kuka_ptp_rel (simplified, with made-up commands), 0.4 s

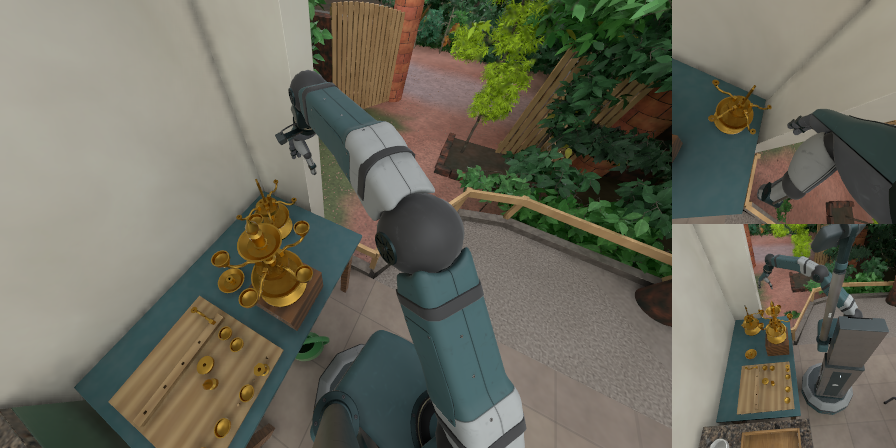R joints -65 43 52 62 -9, 334 618 443, 0 -24 -97, 28 93 -23, 96, tips 15 4 124, 23 119 118, 4 122 122. Torso joints 715. Base. Head 40 56. Camera -4 219 895, 43 36 -83, 64 -77 0

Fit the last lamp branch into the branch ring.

PTP_REL {A1 0.05, A2 0.10, A3 -0.11, A4 0.04, A5 -0.39}
SET_base({forward -59.0, left -5.8, turn_left 11.66})
